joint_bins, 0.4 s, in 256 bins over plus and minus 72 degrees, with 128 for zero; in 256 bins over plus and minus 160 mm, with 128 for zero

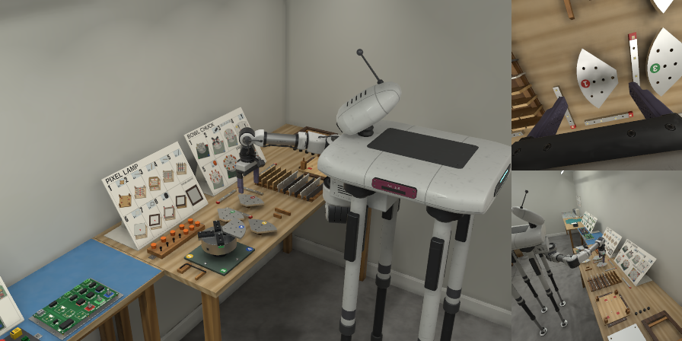R joints 65 101 -83 98 -78 96 -144, 734 -129 955, 0 0 -100, 1 100 0, 99. Torso joints 581. Base. Camera -488 1559 2063, 51 -73 -45, -82 -57 -2

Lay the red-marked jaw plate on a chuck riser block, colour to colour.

128 127 127 129 127 127 128 230 128 128 128 128
